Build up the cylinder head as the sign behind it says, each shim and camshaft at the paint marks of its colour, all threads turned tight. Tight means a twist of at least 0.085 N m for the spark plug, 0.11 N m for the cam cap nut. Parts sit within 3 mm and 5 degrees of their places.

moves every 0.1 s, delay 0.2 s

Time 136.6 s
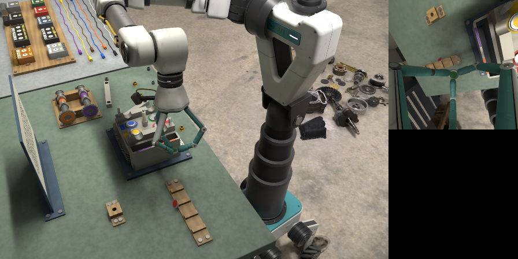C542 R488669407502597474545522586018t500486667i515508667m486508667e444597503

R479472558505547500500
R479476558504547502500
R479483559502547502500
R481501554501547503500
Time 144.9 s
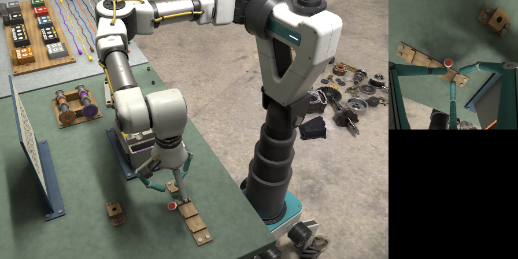C542 R486687391500600500457500590028t500479667i518510667m482510667e451605472

R495512481508490478500
R500520489505493486500m499500501
R504516497
R504508500
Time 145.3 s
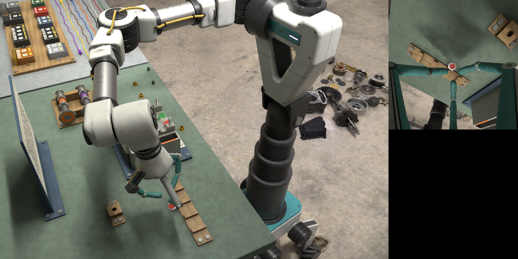C542 R485687386520598509449503586027t500480668i517510667m483510668e453610468

hold
R501501500500500500500
hold
hold
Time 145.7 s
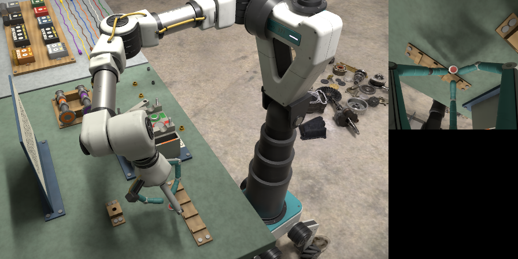C542 R486690386523597510447504585027t500480668i517510667m483510668e453614466

R502501500
R503504500501500499500
R504510501
R505515501
R505516502
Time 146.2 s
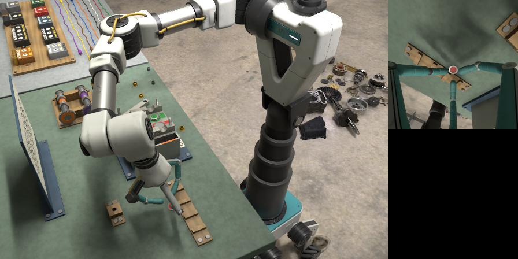C542 R486691386523597510447504585027t500480668i517510667m483510668e453614466

R505513502
hold
hold
hold
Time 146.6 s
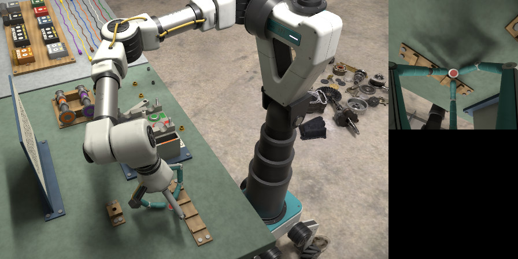C542 R488696387524597511447503585027t500480668i517510667m483510668e454617466

R501500500
hold
hold
Ri500501501
hold
R501500500
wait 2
Rt500505500i496498501m505498500
hold
R502500500t500505500m504498500
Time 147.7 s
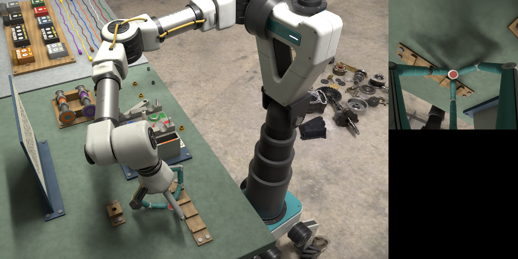C542 R488697387523597511447503585026t500480668i517509667m483510668e454618466

Rt500501500i500499500m500499500
Rt500502498i497498498m503498498
Rt500504497i494496496m506496496
R501498499
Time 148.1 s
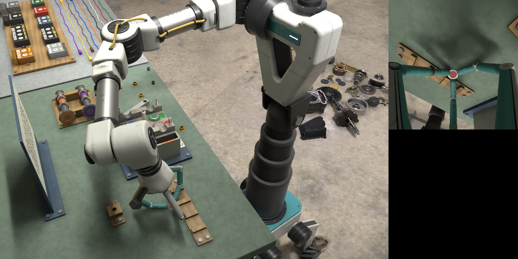C542 R488697387524597511447503585018t500485668i514508668m486508668e454618466

R500494499i494497497
R500491499
R499488499
R499490499
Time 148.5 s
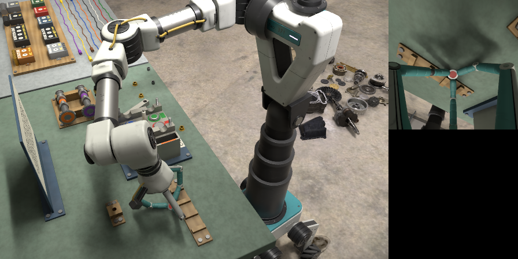C542 R488696387524597511447503585018t500485667i514508667m486508667e454618466

R500493499
hold
hold
hold
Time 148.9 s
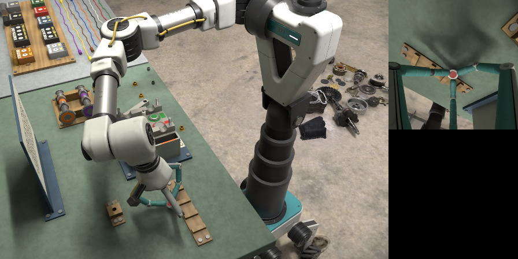C542 R487694386524597511447503585018t500485667i514508667m486508667e454616466

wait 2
R500495499
R499490500
R497480501
R495470505500502501500
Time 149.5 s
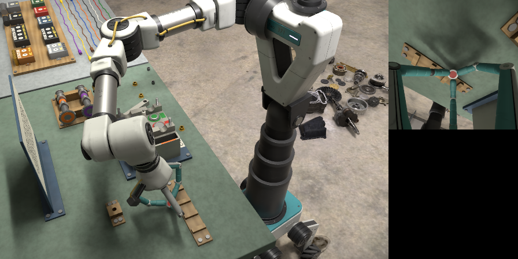C542 R487693386524597511447503585018t500485667i514508667m486508667e454616466

R493459515501514504500
R492452526502528507500
R492449537503541508500
R493450543503547509500e484463550
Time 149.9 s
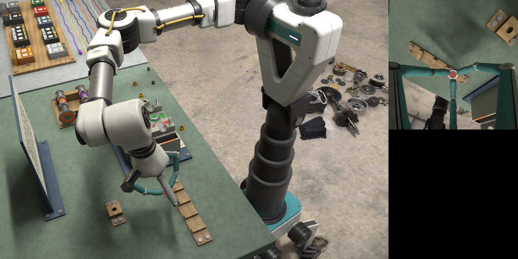C542 R485683389522597509455502589018t500485667i514508667m486508667e452611468

R494453547503550508500e486465555
R495454549502551507500e490464557
R495456551501551506500
R495456551500551505500
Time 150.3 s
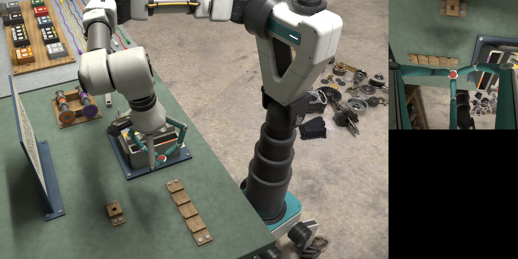C542 R481666403515599502508497600018t500485667i514508667m486508667e447599485

R496458551499552504500
R495459551498552503500
R495468554497552502500
R495481555496551501500
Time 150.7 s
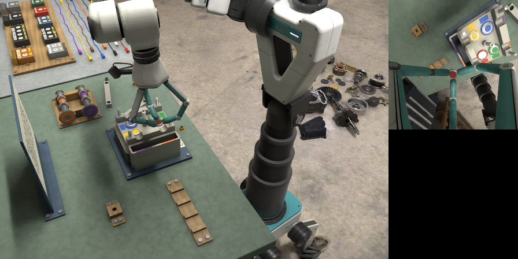C542 R478652420507600493563501578018t500485667i514508667m486508667e445588506

R496508548495551500500e510503565
R497533537494551499500
R499552524493551498500
R501557514492547497500
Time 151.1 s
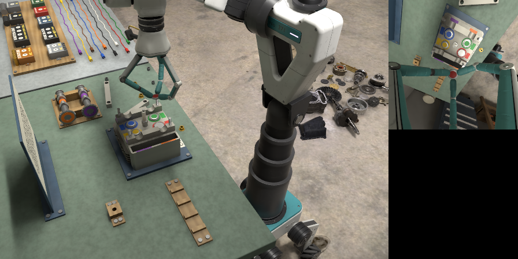C542 R476647436500599486594505535018t500485667i514508667m486508667e448584529

R503553507494533498500
R503544503497518499500
R502528501
hold
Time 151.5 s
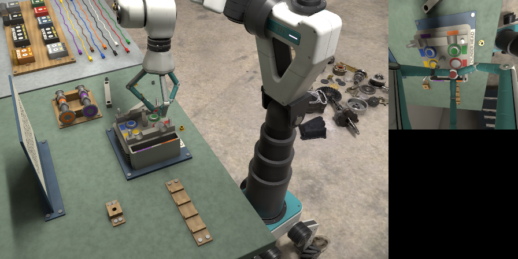C542 R475667442493597479598503479018t500485667i514508667m486508667e449592539

hold
hold
hold
hold
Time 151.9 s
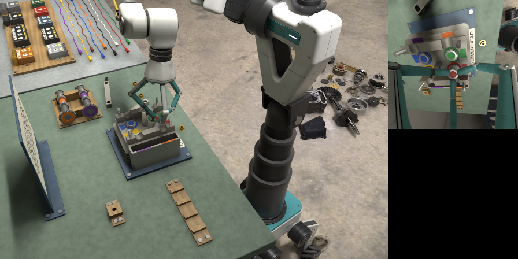C542 R475672442492597479597502476018t500485667i514508667m486508667e448595539

hold
R501498499
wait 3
R502501499499501497500e503501508
R502504499498502494500
R502507499498502494500
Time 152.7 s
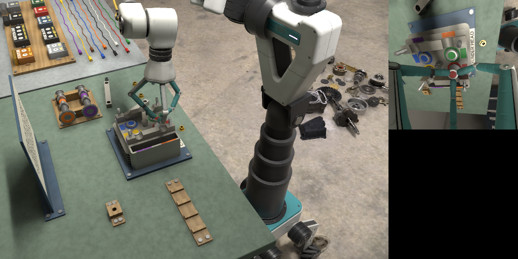C542 R475672442492597479597502476018t500485667i514508667m486508667e448595539

R502508500
R502509500
R502508499
R502505500
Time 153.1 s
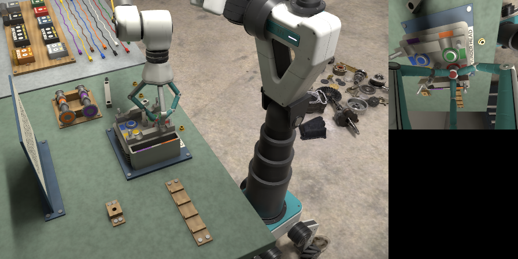C542 R475674442498597477596496474018t500485667i514508667m486508667e449596541

hold
hold
R501499499
hold
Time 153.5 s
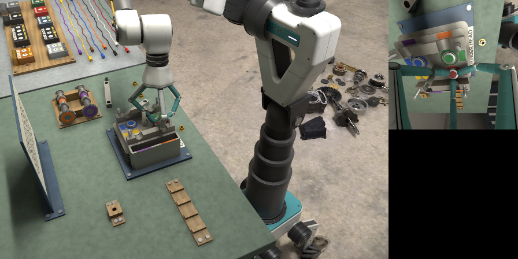C542 R476676442498597477596496474018t500485667i514508667m486508667e449597541

R501499499
Rt500502499i497498498m503498498
Rt500501500i499500500m501500500
Rt500499500i501501500m499500500
Rt500498500i502501500m498501500
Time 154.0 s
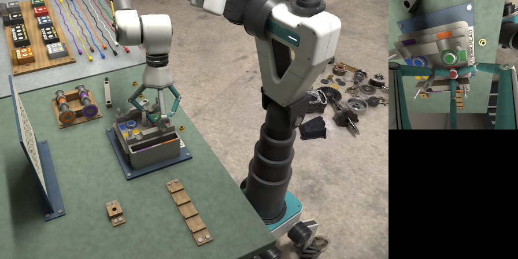C542 R476676442498597477596496474018t500485667i514508667m486508667e449597541

Rt500497500i503501500m497502500
Rt500497500i502501500
Rm499501500
hold
